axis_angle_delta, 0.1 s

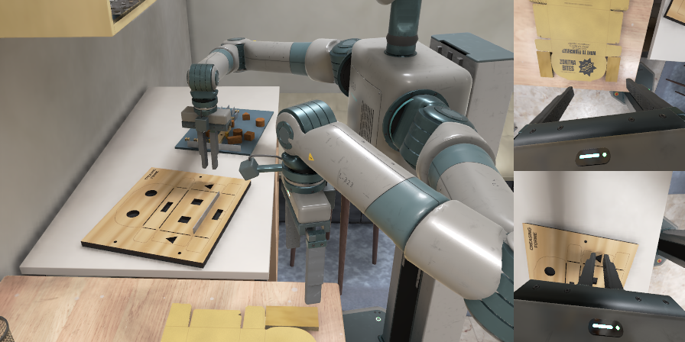R 473 -257 81, 0 0 -100, -92 40 0, 19. L 355 365 207, 0 0 -100, 0 -100 0, 128. Base. Camera 516 980 761, -12 -86 -50, -99 16 -3

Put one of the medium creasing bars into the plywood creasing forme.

right position: -0.9 -6.7 -0.1; rotation: -0.62 0.14 0.77 1.0
left position: 0.0 0.0 0.0
base: 0.0 0.0 0.0
